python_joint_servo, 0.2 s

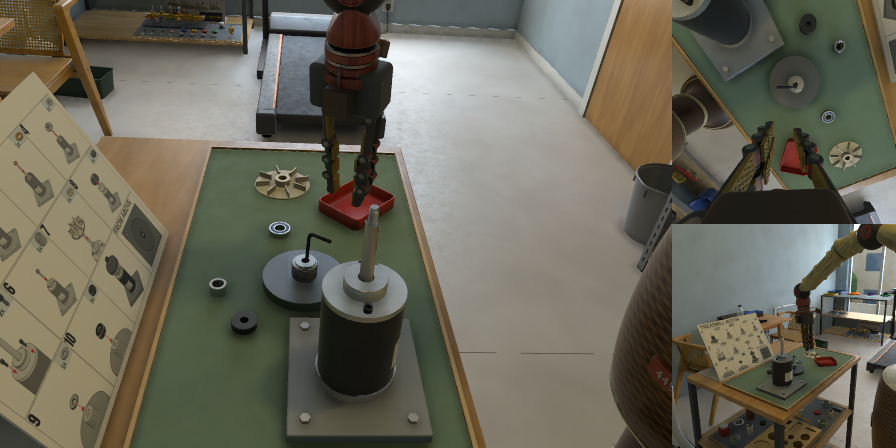R joints 28 9 56 63 -9 53 -72, 547 -311 153, -8 -10 -99, 75 -66 0, 30. Torso joints 246. Base. Camera 790 340 568, -27 -77 -57, -95 29 6
arm.servo_j([0.487, 0.153, 0.984, 1.101, -0.152, 0.932, -1.249])
arm.gripper.move(0.030)
torso.move(0.246)
base.move(0.000, 0.000, 0.000)

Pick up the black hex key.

arm.servo_j([0.504, 0.128, 0.987, 1.145, -0.111, 0.862, -1.709])
